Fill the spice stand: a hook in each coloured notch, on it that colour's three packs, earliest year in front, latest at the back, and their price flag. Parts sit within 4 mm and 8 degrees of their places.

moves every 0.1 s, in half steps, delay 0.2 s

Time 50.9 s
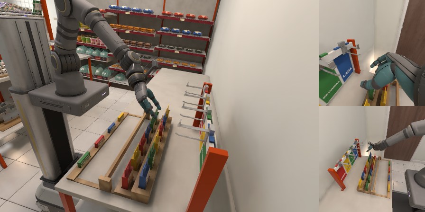C529 R505571361569571484477500403036t513506605i513574607m505536573e416498422

Rm500532508
Rm500517500
hold
Rt500499500
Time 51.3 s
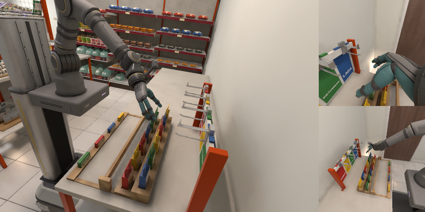C529 R505571362569571484477500403080t513491603i518588605m503583606e416498422

hold
hold
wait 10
R505512515t500510501i500495500m500495500
R510528534i500489500m500489500
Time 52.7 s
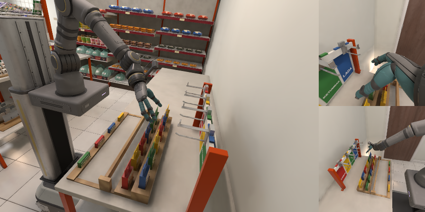C529 R505571362569571484477500403080t513489603i518588605m503589605e416498422

R517552559i500490500m500488500
R522570578t500506500m500495500
R524584592m500496500
R526588599t500506501m500498500
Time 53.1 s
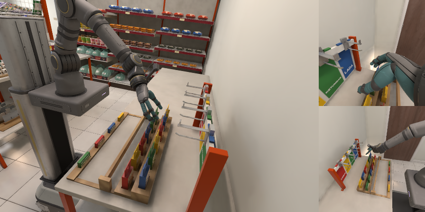C529 R507577369569571484477500403065t513500604i518576605m503578605e419499422

R524588599t500501500
R524582594
R518568577
R515552558
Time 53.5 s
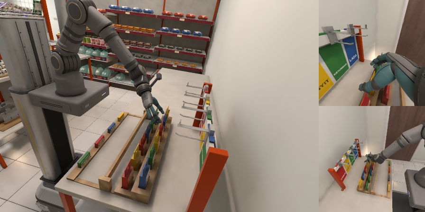C529 R511590384569571484477500403061t513503604i518576605m503577605e428504422

R507532535
hold
hold
hold
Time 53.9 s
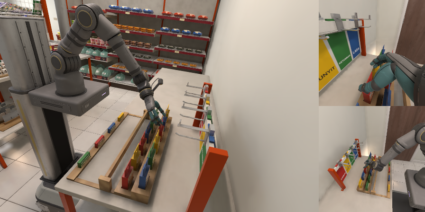C529 R513597391569571484477500403061t513502604i518576605m503577605e433507423

hold
R501518498
R501538498
R503560499
R502572501
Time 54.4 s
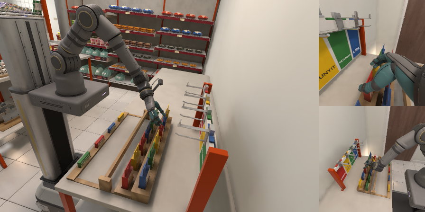C529 R513598391569571484477500403061t513502604i518576605m503577605e434509423

R500570500
R498558499t500504500i500497500m500497500
R499538497t500506500i500495500m500492500
R500520500t500506500i500495500m500490500
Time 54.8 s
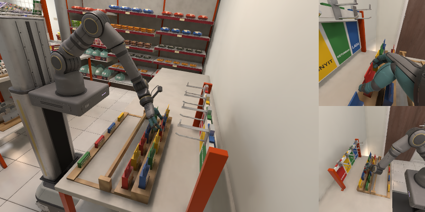C529 R513609391569571484477500403061t513502604i518576605m503577605e440515421

Rt500506500i500495500m500495500
R500504500t500505500i500495500m500496500
Rt500501500i500499500m500499500
Rt500505500i500498500m500497500
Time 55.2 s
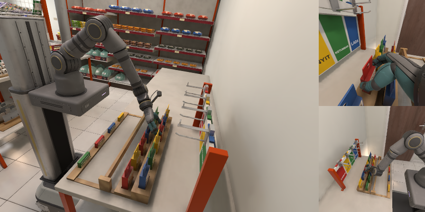C529 R513612391569571484477500403048t513508604i518570605m503569605e442516421

Rt500509500i500496500m500496499
Rt500511499i500494499
Rm500496499
Rt499512499i500493499m500494499
hold
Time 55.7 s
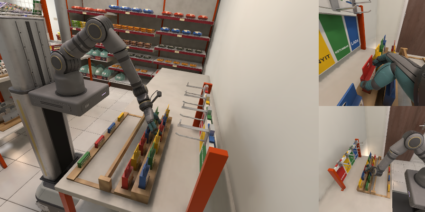C529 R513612391569571484477500403045t513510604i518568605m503568605e442517421

hold
R501478498
R501454498
R501420498
R501392498
R502372501
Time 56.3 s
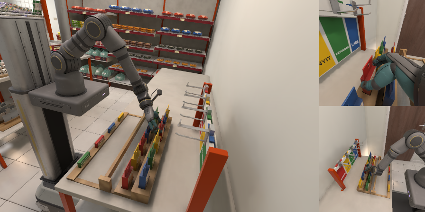C529 R513607391569571484477500403045t512510604i518568605m503568605e439513422

R507366509
R522382535
R539406568
R555442597
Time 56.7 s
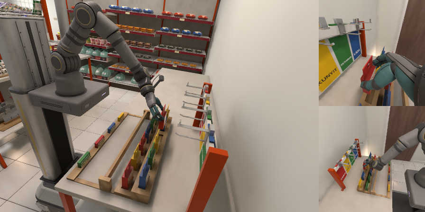C529 R514588393569571484477500403045t512510604i518568605m503568605e429504425

R565470614
R568488617t501512499
R568496608
R565500579
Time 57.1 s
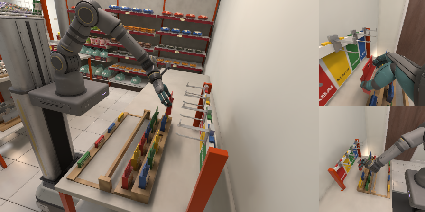C529 R524581408569571484477500403045t512510604i518568605m503568605e432505430

R556500547
R539500521
hold
hold
